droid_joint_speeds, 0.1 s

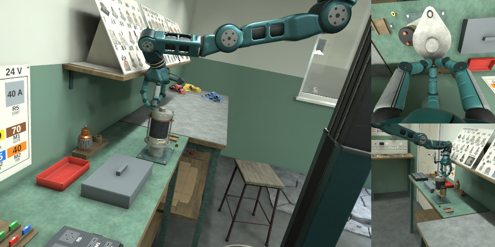R joints -17 63 23 -30 -110 -48, 613 112 213, 6 1 -100, 46 89 4, 7, tips 0 -11 152, 11 6 151, -10 6 152. Torso joints 813. Base. Camera 273 985 462, 21 -93 -31, -95 -27 18

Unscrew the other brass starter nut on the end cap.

[-0.09, -0.61, 1.30, -0.55, 0.00, -1.32, 0.89, 0.000, -0.005, 0.009, 0.000, 0.000, 0.000, 0.000, 0.000, 0.000, 0.001, 0.000, 0.000, 0.00]
